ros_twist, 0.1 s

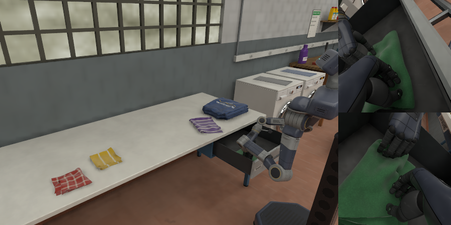R 443 -15 655, 0 -1 -100, 7 100 -1, 21, tips 15 30 124, 21 65 126, 3 65 126, -13 66 122, -27 68 109. L 365 114 652, 1 -2 -100, -21 98 -2, 10, tips 15 -34 124, 21 -59 126, 4 -60 125, -13 -61 121, -28 -62 109. Base. Camera -355 1397 1611, 72 -57 -40, -62 -79 0

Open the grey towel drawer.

right_twist: {linear: {x: 0.021, y: -0.019, z: 0.002}, angular: {x: -0.06, y: -0.01, z: -0.25}}
right_gripper: {position: 0.021}
right_thumb: {thumb_x: 0.000, thumb_y: 0.000, thumb_z: 0.000}
right_index: {index_x: -0.012, index_y: 0.008, index_z: -0.012}
right_middle: {middle_x: 0.000, middle_y: 0.000, middle_z: 0.000}
right_ring: {ring_x: 0.000, ring_y: 0.000, ring_z: 0.000}
right_little: {little_x: 0.000, little_y: 0.000, little_z: 0.000}
left_twist: {linear: {x: 0.000, y: 0.000, z: 0.000}, angular: {x: 0.00, y: 0.00, z: 0.00}}
left_gripper: {position: 0.011}
left_thumb: {thumb_x: 0.000, thumb_y: 0.000, thumb_z: 0.000}
left_index: {index_x: 0.000, index_y: 0.000, index_z: 0.000}
left_middle: {middle_x: 0.000, middle_y: 0.000, middle_z: 0.000}
left_ring: {ring_x: 0.000, ring_y: 0.000, ring_z: 0.000}
left_little: {little_x: 0.000, little_y: 0.000, little_z: 0.000}
cmd_vel: {linear: {x: 0.000, y: 0.000}, angular: {z: 0.00}}
